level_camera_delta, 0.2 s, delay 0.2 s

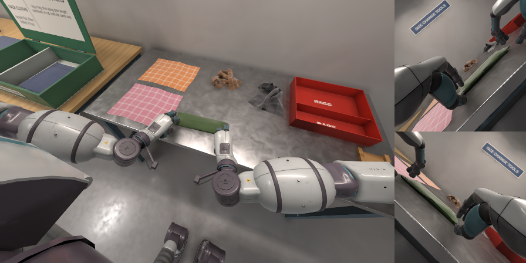R 112 544 311, 20 77 61, 1 -62 78, 22, tips 21 36 153, 30 79 155, 6 79 155. L -115 547 387, 23 77 59, -51 61 -60, 27, tips 22 -32 153, 30 -79 155, 6 -79 154. Base. Head 24 57. Camera 584, 0 84 54, 100 0 0

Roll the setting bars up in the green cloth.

R503484485500500500502t500500500i500500500m500502500 L486484493500500500501t500500500i500496500m500496500 B500500500 E500500
